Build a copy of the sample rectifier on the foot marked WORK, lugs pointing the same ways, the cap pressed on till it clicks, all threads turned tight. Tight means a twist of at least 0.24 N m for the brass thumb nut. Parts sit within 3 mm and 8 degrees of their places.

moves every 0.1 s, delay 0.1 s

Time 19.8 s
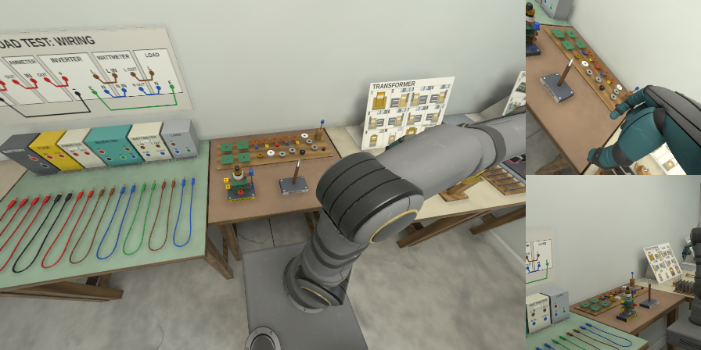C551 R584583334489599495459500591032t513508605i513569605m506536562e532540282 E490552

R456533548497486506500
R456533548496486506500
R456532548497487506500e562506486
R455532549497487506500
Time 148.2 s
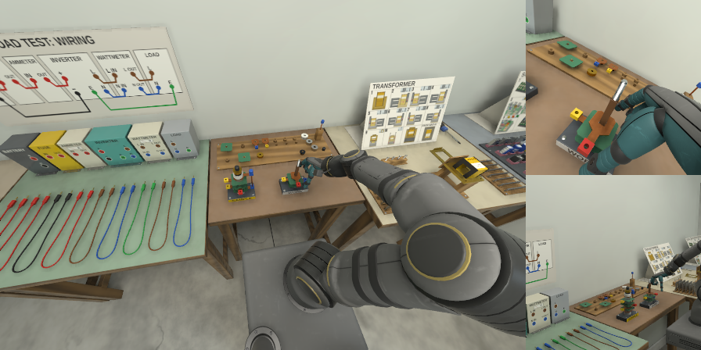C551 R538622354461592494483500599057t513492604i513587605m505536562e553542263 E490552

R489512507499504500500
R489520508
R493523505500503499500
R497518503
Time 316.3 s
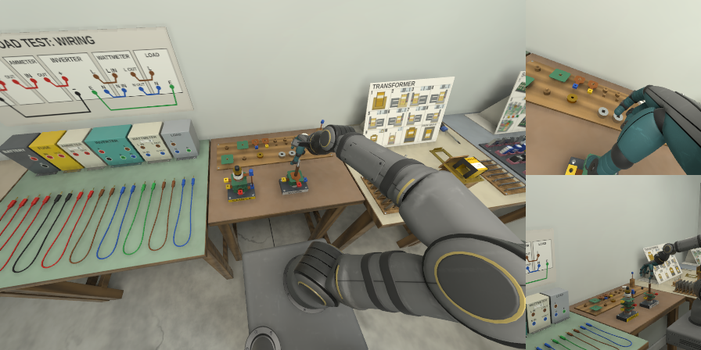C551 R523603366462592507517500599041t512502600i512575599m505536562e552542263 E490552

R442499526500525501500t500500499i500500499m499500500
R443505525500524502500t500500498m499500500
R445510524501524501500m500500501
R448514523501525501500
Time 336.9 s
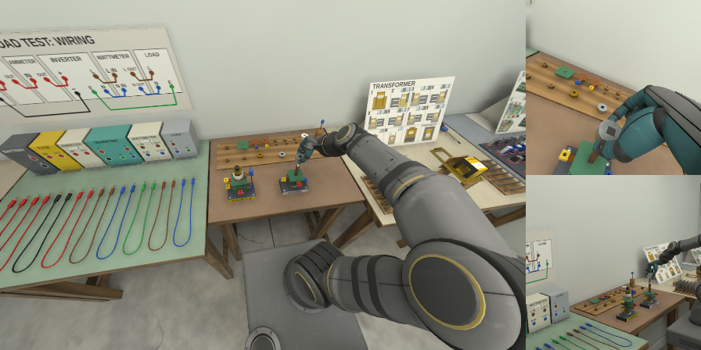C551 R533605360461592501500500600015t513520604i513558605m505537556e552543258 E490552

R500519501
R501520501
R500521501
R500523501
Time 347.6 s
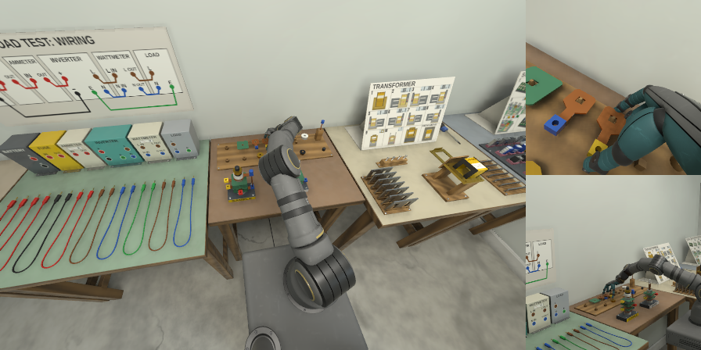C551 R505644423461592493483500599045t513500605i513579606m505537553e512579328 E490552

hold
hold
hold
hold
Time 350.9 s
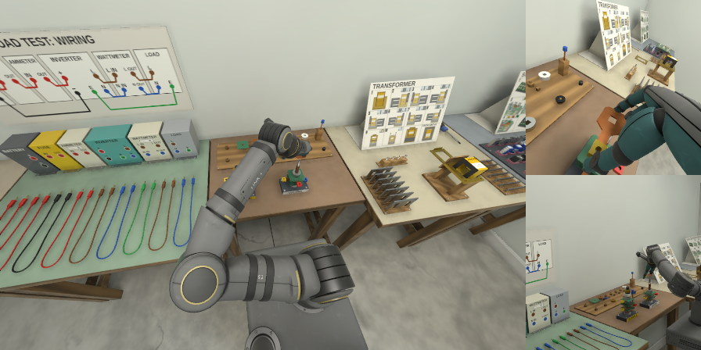C552 R528609355492592539598500518046t513499605i513579606m505538552e471590263 E490552

hold
R501502500
hold
hold
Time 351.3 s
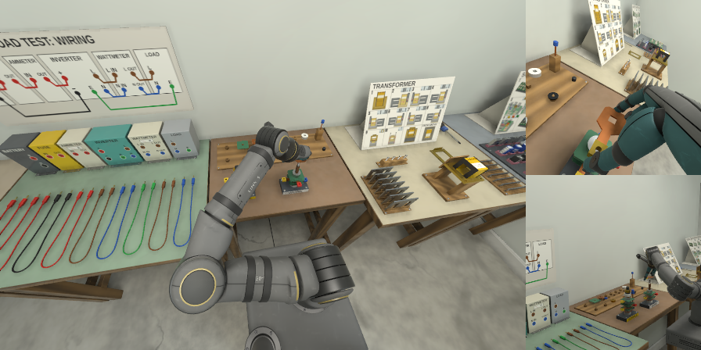C552 R528610354494592539599500515046t513499605i513579606m505538552e470591263 E490552

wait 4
R501500501
hold
hold
R501501501
R501504502500501500500
R501509502
R501515501
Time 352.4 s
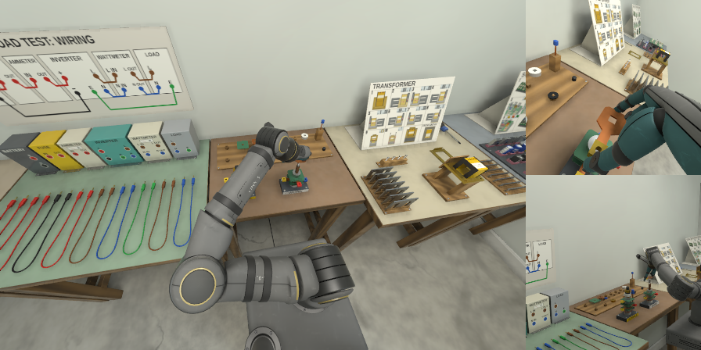C552 R528611354494592539599500515046t513499605i513579606m505538552e470592263 E490552

R500518501
R500520500
R501520501
R501521501
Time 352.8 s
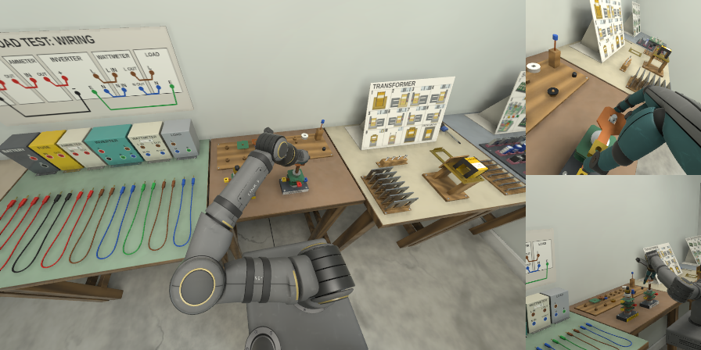C552 R528617354494592539599500515046t513499605i513579606m505538552e470594262 E490552

R501523500
R501525500
R501525500t500513501
R501522501
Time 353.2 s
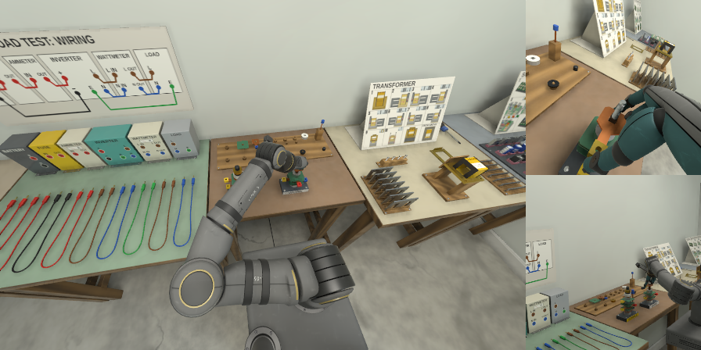C552 R528625354494592539599500514046t513499605i513579606m505538552e469596261 E490552

R501514501
R501507501
hold
hold
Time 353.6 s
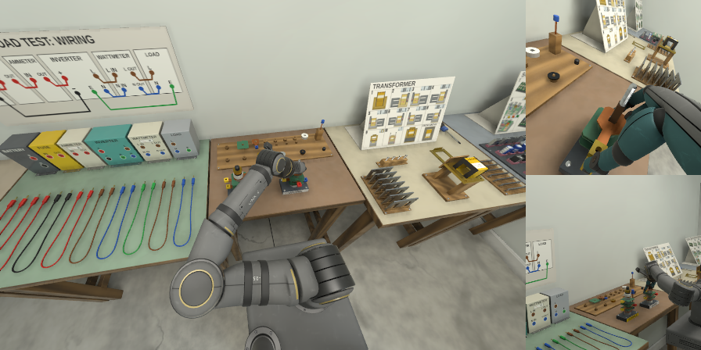C552 R528630354494592539599500514046t512499605i513579606m505538552e469597261 E490552

hold
Ri501487501
Rt500511501i501490501m500500501
Rt500504501i500498501m500499503
Rt500496500i500503500m500498506
Rt501491499i500508499m500499507
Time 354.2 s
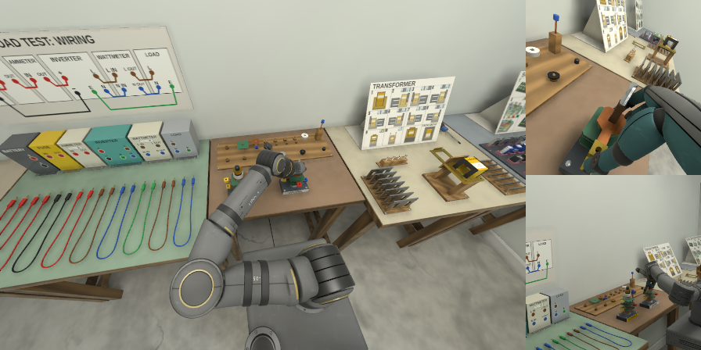C552 R528630354494592539599500514048t512498605i513581606m505537555e469597261 E490552

Rt501492498m500499506
Ri500507498m500501505
Rt500497499
hold
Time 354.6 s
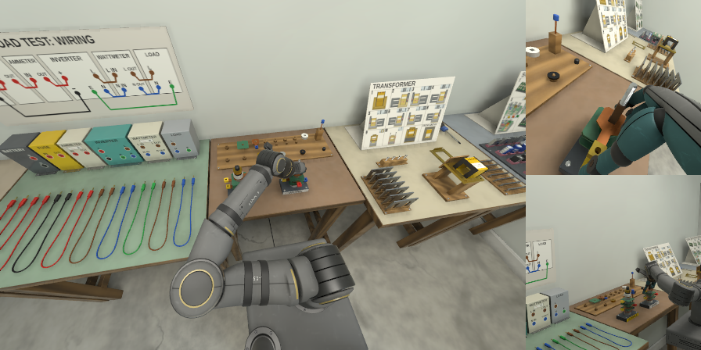C552 R528630354494592539599500514059t513490603i513589604m505536562e469597261 E490552

hold
R508490496500496500500t500507501i500498501
R513478493500492500500t500510498i500492501
R513464496500486500500t500509498i500489497
R508456504500482500500t500505499i500488493e511466500
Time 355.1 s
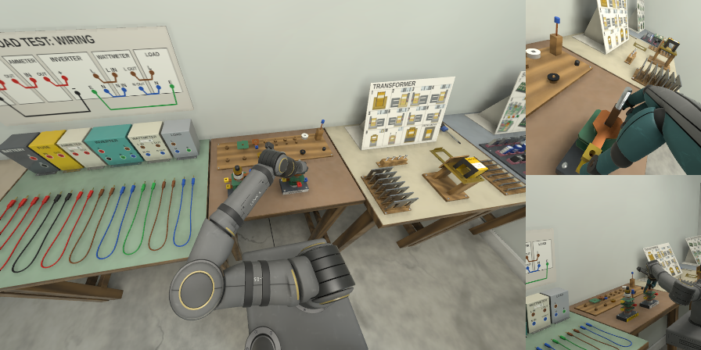C552 R530626353492592539598500520054t513494603i513584605m505537563e470592259 E490552

R500454516500478500500t500510501i500491499m500500499e513462506
R490457526500477500500t501520496i501486503m500500497
R482464534500476500500t500502497i500504501m500499500
R477471538500476500500t500498494i500502493m500500501
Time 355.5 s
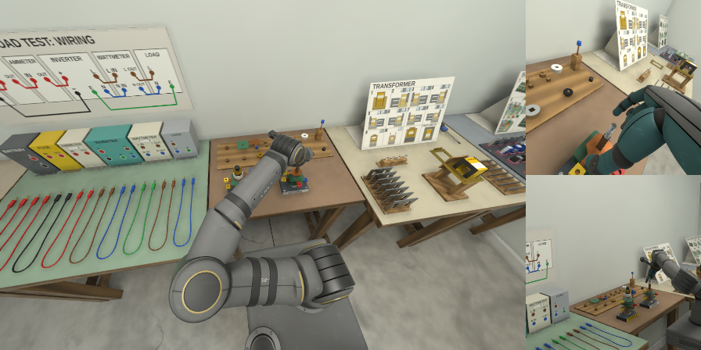C551 R530606363483592535590500544031t514510602i513570605m505537561e478574266 E490552

R473478541500476500500t500500501i500499498m500500501
R471483543501476500500t501515500i501483496m500500498
R470489544501476500500t499499498i499502498m500500501
R469494545501476500500t500503498i500497498m500500499
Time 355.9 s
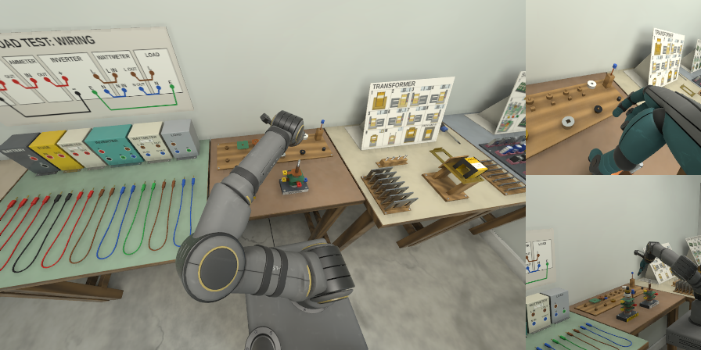C551 R521598375474592529575500566024t514513601i514564601m505537561e485564273 E490552

R469500545500476501500t500509497i501493498m500500498
R469505545500476501500t500493498i500507498m500500501
R469511544501476501500t500496500i500503500m500500501
R468515543501476501500t500495495i500502495m500500502e522491538
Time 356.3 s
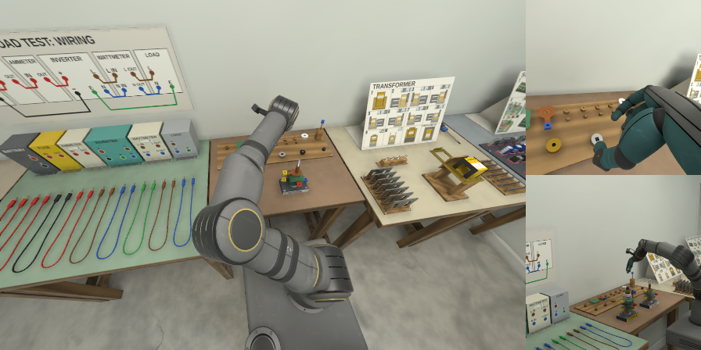C551 R511599390468592520554500584025t513513599i513566599m505536561e493556283 E490552

R468521541501476501500t500502493i500498493e519498540
R468526540501476501500t499496497i499504497e516505543
R468533538501475501500t498493502i499509503e513511545
R468538536500475501500t499493503
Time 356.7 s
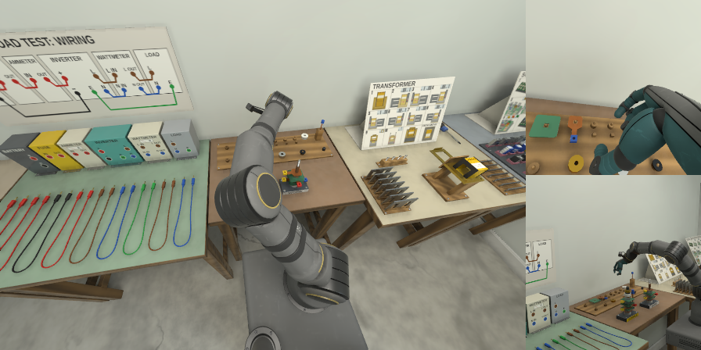C551 R500605403463592511529500596031t513509594i513569594m505537562e498557297 E490552

R467546533500476501500t500496502
R467552530500477501500
R467556524500479501500
R468556518500482501500
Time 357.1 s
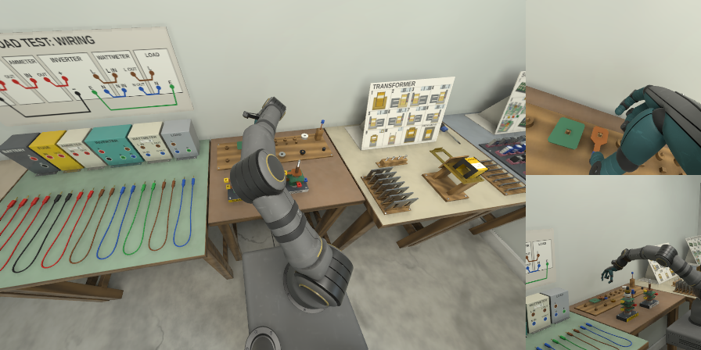C551 R489619413461592501502500600039t512504597i513575598m505537562e501565311 E490552

R472549511500486501500
R477539506500490501500e498525517
R486524502
hold
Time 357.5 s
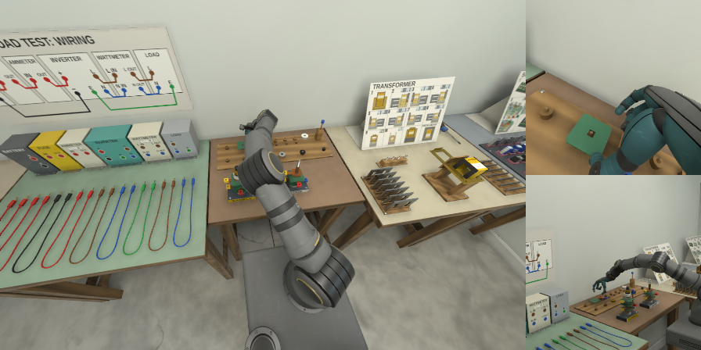C551 R479634417461592495486500599039t512504597i513575598m505537562e501574318 E490552

R498504500500499500500
hold
hold
R501500500
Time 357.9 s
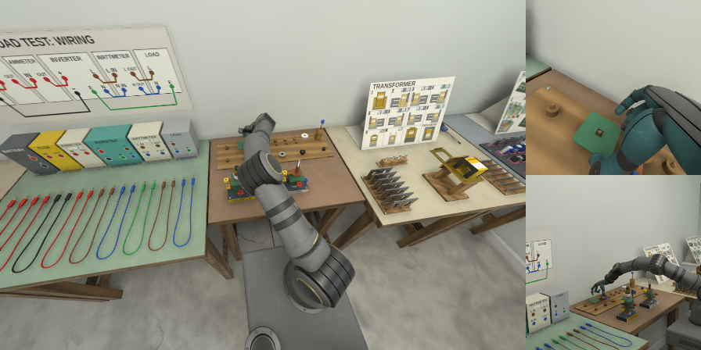C551 R478636417461592494485500599039t512504597i513575598m505537562e500574318 E490552

R498503502
R493509505
R491516507
R493522505
R497520503
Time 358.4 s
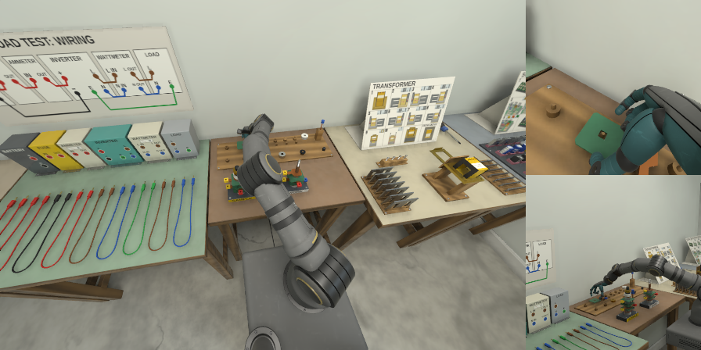C551 R476639418461592494485500599039t512504597i513575598m505537562e500578320 E490552

R499513501
hold
hold
hold
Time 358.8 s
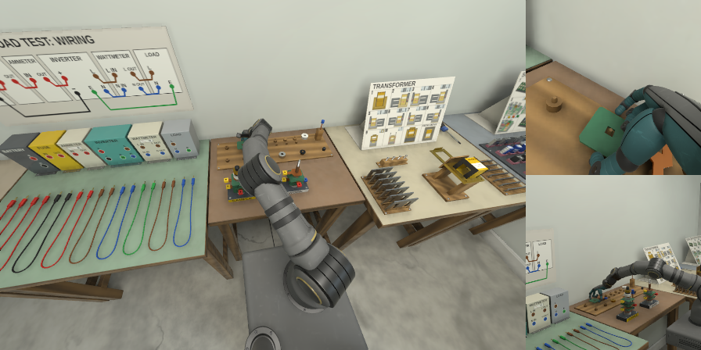C551 R475644419461592494485500599039t512504597i513575598m505537562e500579321 E490552

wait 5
R500499499t500505495i500495494
Rt501511494i501489494
Rt500502500i500499500
Rt500502502i500499503m500500498
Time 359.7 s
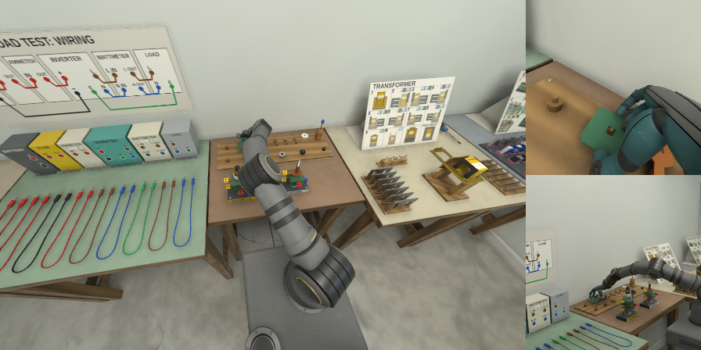C551 R475644418461592494485500599031t513509593i513570594m505537562e500579321 E490552

R501500500t500502502i501498502m500500497
Rt500504499i501496499
Rt500503498i500497498m500500497
Rm500500497
Rt500503499i500497499
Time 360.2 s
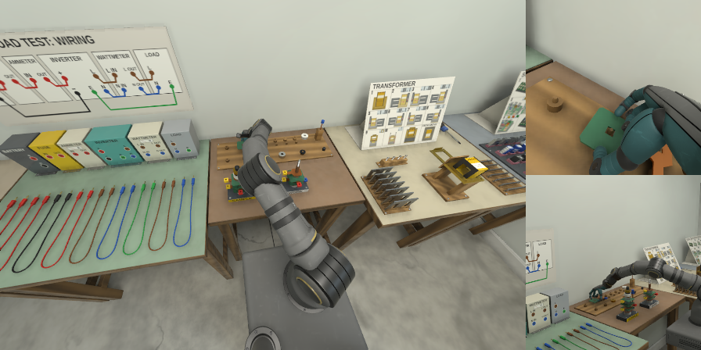C551 R475644418461592494485500599031t513509594i513570595m505537558e500579321 E490552

Rt500504500i500496500m500500497
Rt500505499i501495499
hold
R501499500i500495498m500500498
R501497500
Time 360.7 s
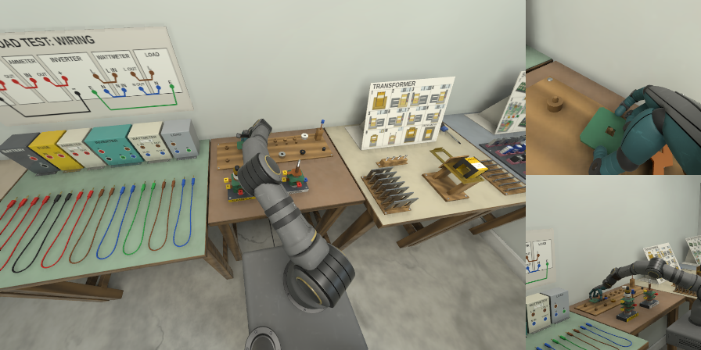C551 R475644418461592494485500599031t514509593i514570594m505537555e500579321 E490552

R500495500
Rt499505499m500501499
hold
hold
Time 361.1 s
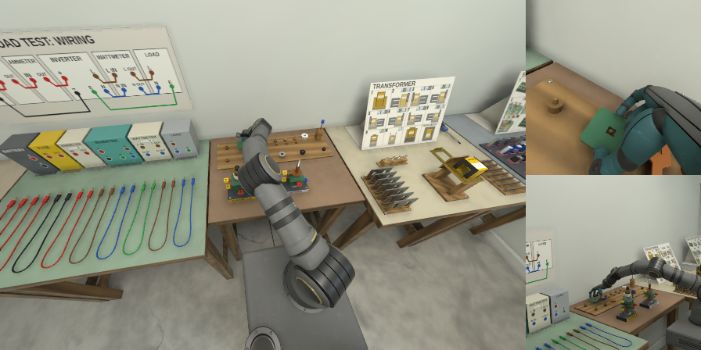C551 R475643418461592494485500599032t513509593i513570594m505537553e500579320 E490552

R501499501
hold
hold
hold
Re505495501
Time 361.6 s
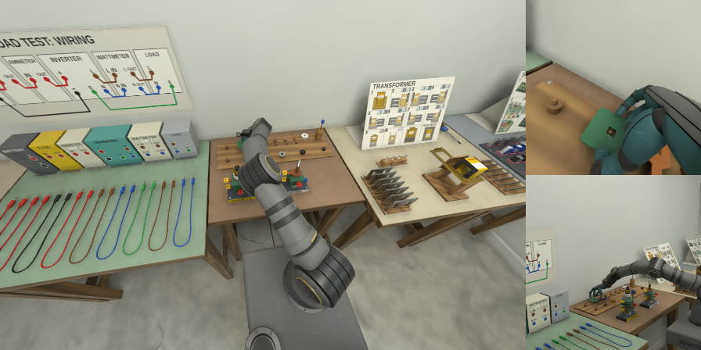C551 R475642419461592494485500599032t513509593i513570594m505538553e500579321 E490552

Re512490503
Re519486505
Re521486505
R501499500e522488505
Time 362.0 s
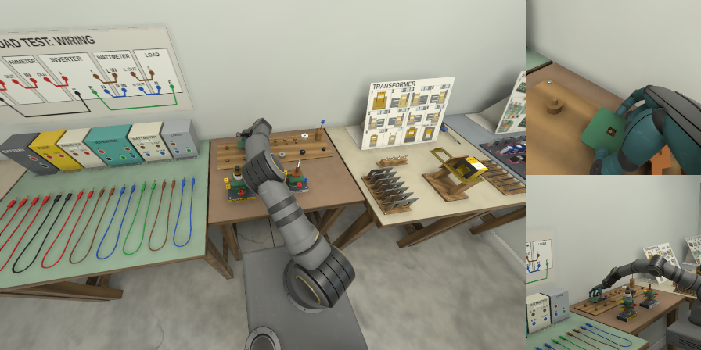C551 R475643419461592494485500599032t513509593i513570594m505538553e505575322 E490552

Re521490505
hold
R500498500
hold
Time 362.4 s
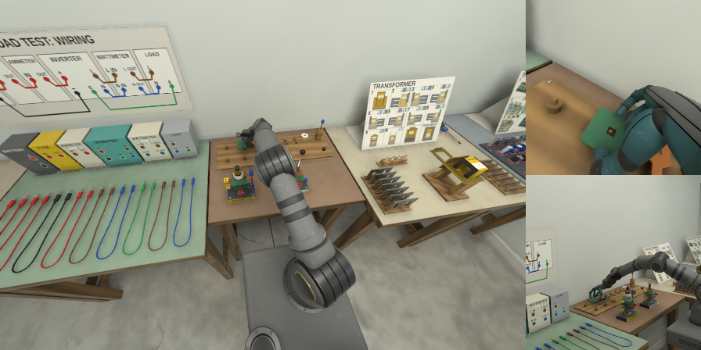C551 R475643419461592494485500599032t513509593i513570594m505538553e510573323 E490552

hold
hold
R501496500
R502492499
R505483496
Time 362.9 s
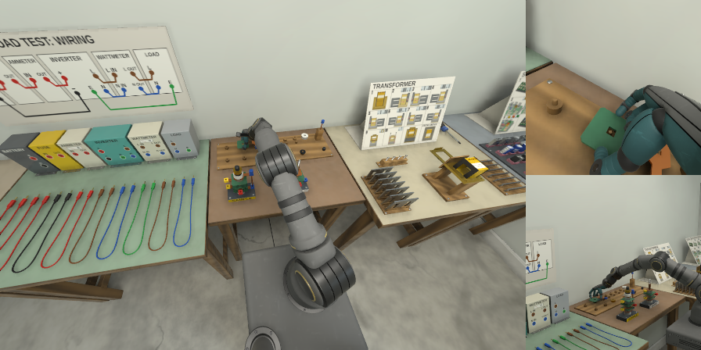C551 R475642419461592494485500599032t513509593i513570594m505538553e510572323 E490552

R509476491
R518469483
R527466475
R535465467
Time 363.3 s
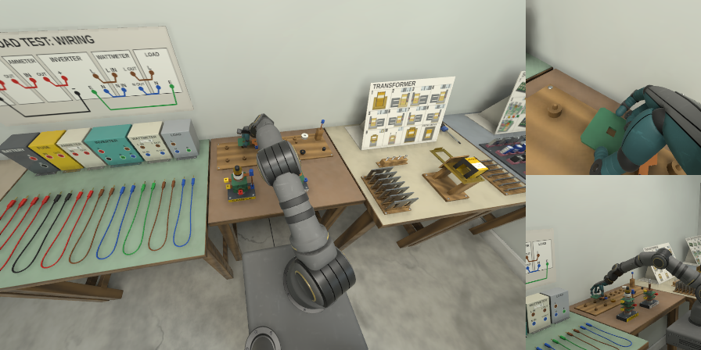C551 R479634415461592494485500599032t513509593i513570594m505538553e512564318 E490552

R539466462
R542468458499499500500
R544470456
R545471456
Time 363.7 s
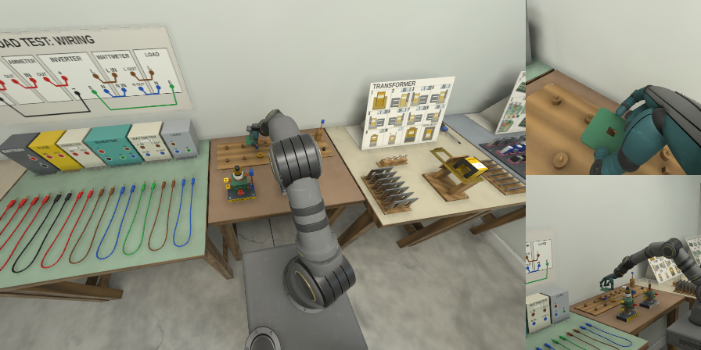C551 R491623403461592495485499599032t513509593i513570594m505538553e520551306 E490552

R544472455
R544473455
R544474454
R545475454
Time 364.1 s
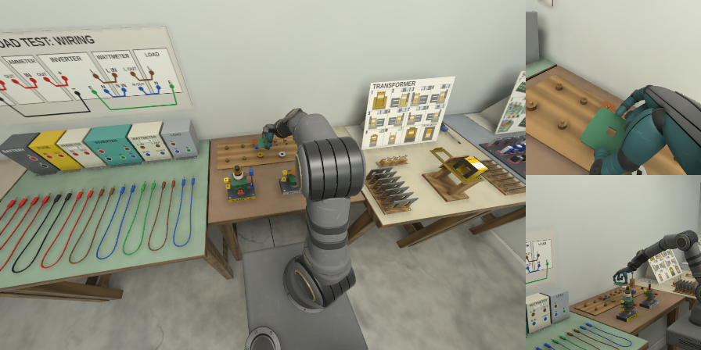C551 R505614389461592494484499599032t513509593i513570594m505538553e530542291 E490552

R545476454
R545477454
R544479454
R541484457499499499500
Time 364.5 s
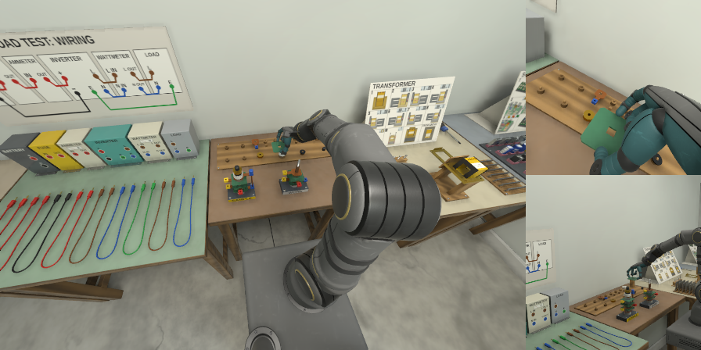C551 R520606373461592494484499599032t513509593i513570594m505538553e540539275 E490552

R536490462
R527499471
R519506481
R511508490
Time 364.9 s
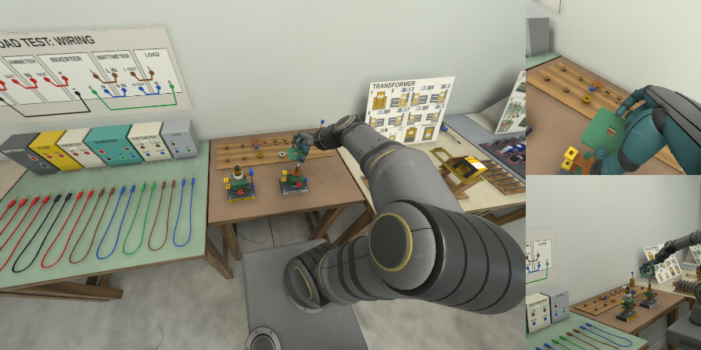C551 R531603361461592494484500599032t513509593i513570594m505538553e544540264 E490552

hold
hold
hold
hold
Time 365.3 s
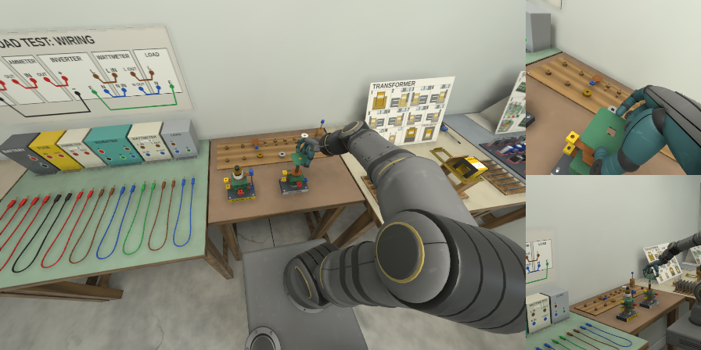C551 R533605360462592493483500599032t513509593i513570594m505538553e545540264 E490552

hold
hold
R500500501
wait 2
R500502501
R500504501
R500510501
R500515501
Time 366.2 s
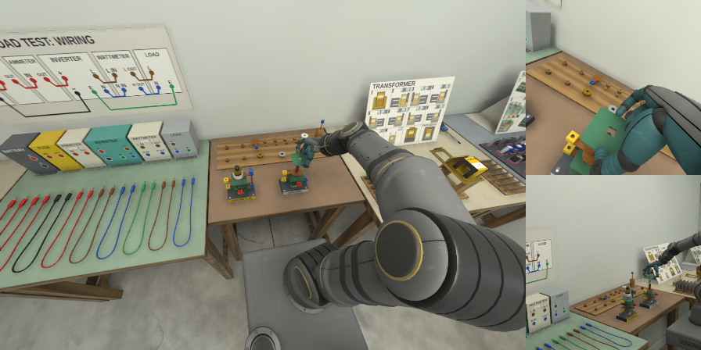C551 R533606360462592493483500599032t513509593i513570594m505538553e544540265 E490552

R500518501
R500519501
R500520501
R500521501
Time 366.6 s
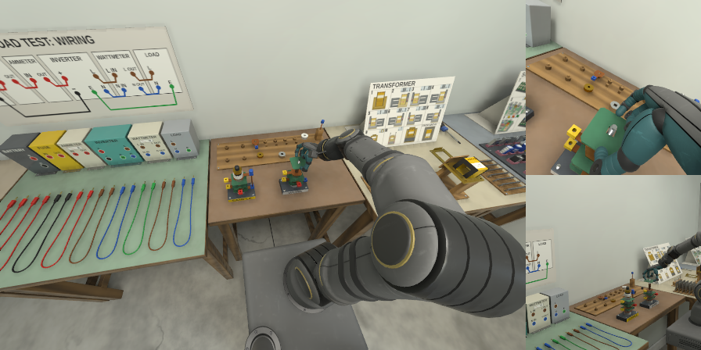C551 R533613360462592493483500599032t513509593i513570594m505538553e544540267 E490552

R500523501
R500524500
R500523501
R500521501
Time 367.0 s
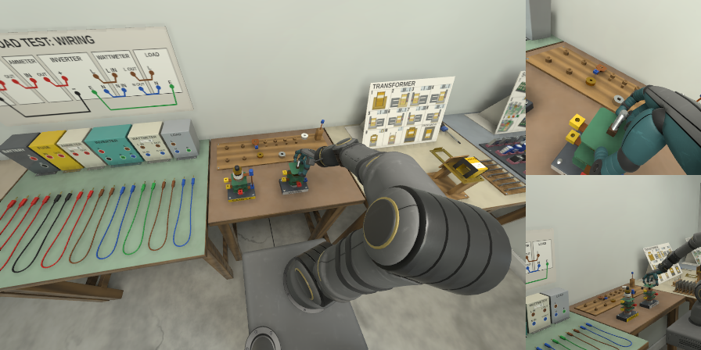C551 R533620360462592493483500599032t513509593i513569594m505538553e543539272 E490552

R501514501
hold
hold
hold
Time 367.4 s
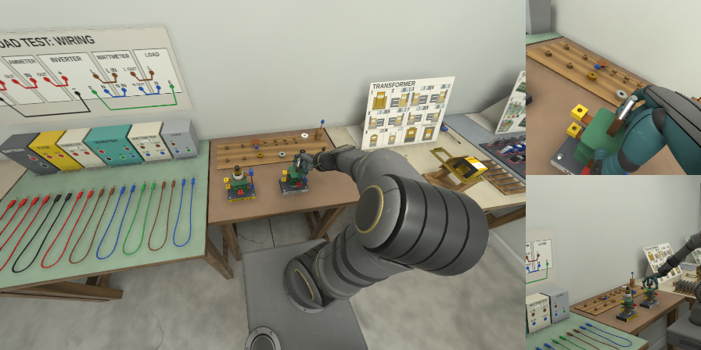C551 R533624360462592493483500599032t512509593i513569594m505538553e541539274 E490552

hold
R500500500i501496500
Rt502502504i500501506m500500501
Rt500495510i499514510m500499504
Rt500485511i499518509m500500505
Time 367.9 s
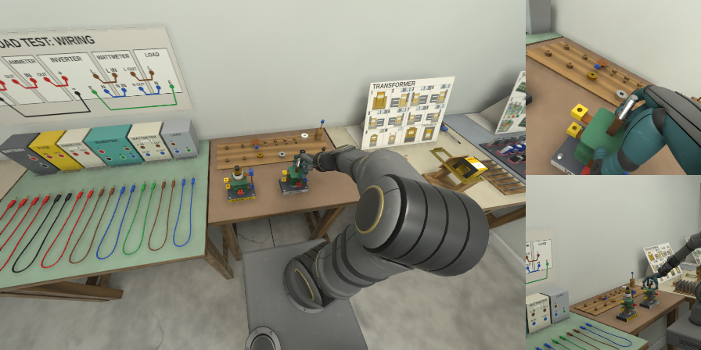C551 R533623360462592494483500599034t514509597i513573599m505537554e542539274 E490552

Rt499481507i500516505m500500505
Rt500486501m500500505
Rt500494499m500500504
Rt500497499m500499503
